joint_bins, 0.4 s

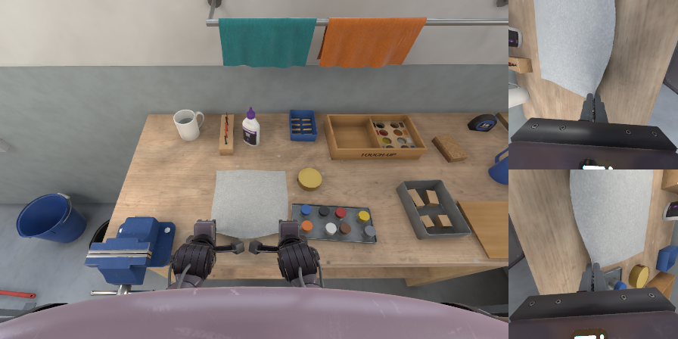R joints 1 35 -74 118 61 -62 -73, 346 -88 24, 58 0 -82, 82 0 58, 2. L joints -22 30 -48 122 47 -54 -82, 346 123 25, 57 0 -82, -82 0 -57, 2. Torso joints 870. Base. Head 0 56. Camera 123 0 689, 56 0 -83, 0 -100 0

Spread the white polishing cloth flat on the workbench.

127 128 125 128 131 130 127 0 126 129 127 128 130 130 128 0 128 128 128 128 128 128
